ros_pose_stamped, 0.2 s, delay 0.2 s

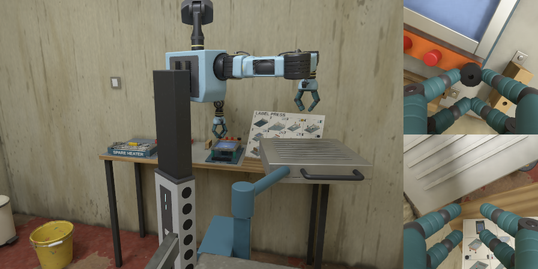R 387 -386 1216, 0 0 -100, -35 94 0, 21, tips 19 -18 131, 19 18 131, -19 18 131, -19 -18 131. L 432 279 948, 0 0 -100, -87 49 0, 20, tips 19 18 130, 19 -18 131, -19 -6 126, -19 5 127. Base. Camera -789 -1119 1426, 59 77 -25, 79 -61 -2
right_pose: {position: {x: 0.3870, y: -0.3855, z: 1.2157}, orientation: {x: -0.178, y: 0.984, z: 0.002, w: 0.000}}
right_gripper: {position: 0.0205}
right_thumb: {thumb_x: 0.0185, thumb_y: -0.0183, thumb_z: 0.1308}
right_index: {index_x: 0.0186, index_y: 0.0184, index_z: 0.1308}
right_middle: {middle_x: -0.0186, middle_y: 0.0183, middle_z: 0.1311}
right_ring: {ring_x: -0.0186, ring_y: -0.0178, ring_z: 0.1307}
left_pose: {position: {x: 0.4321, y: 0.2794, z: 0.9478}, orientation: {x: -0.505, y: 0.863, z: 0.000, w: 0.001}}
left_gripper: {position: 0.0199}
left_thumb: {thumb_x: 0.0188, thumb_y: 0.0181, thumb_z: 0.1304}
left_index: {index_x: 0.0186, index_y: -0.0181, index_z: 0.1311}
left_middle: {middle_x: -0.0186, middle_y: -0.0057, middle_z: 0.1262}
left_ring: {ring_x: -0.0186, ring_y: 0.0052, ring_z: 0.1265}
base: {forward: 0.0000, left: 0.0000, turn_left: 0.000}

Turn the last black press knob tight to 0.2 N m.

right_pose: {position: {x: 0.3869, y: -0.3854, z: 1.2157}, orientation: {x: -0.178, y: 0.984, z: 0.002, w: 0.000}}
right_gripper: {position: 0.0201}
right_thumb: {thumb_x: 0.0182, thumb_y: -0.0178, thumb_z: 0.1309}
right_index: {index_x: 0.0186, index_y: 0.0185, index_z: 0.1307}
right_middle: {middle_x: -0.0186, middle_y: 0.0183, middle_z: 0.1312}
right_ring: {ring_x: -0.0186, ring_y: -0.0172, ring_z: 0.1309}
left_pose: {position: {x: 0.4161, y: 0.2804, z: 0.9487}, orientation: {x: -0.835, y: 0.551, z: 0.001, w: 0.001}}
left_gripper: {position: 0.0336}
left_thumb: {thumb_x: 0.0187, thumb_y: 0.0259, thumb_z: 0.1306}
left_index: {index_x: 0.0186, index_y: -0.0240, index_z: 0.1312}
left_middle: {middle_x: -0.0186, middle_y: -0.0198, middle_z: 0.1298}
left_ring: {ring_x: -0.0186, ring_y: 0.0198, ring_z: 0.1302}
base: {forward: 0.0001, left: -0.0001, turn_left: 0.000}
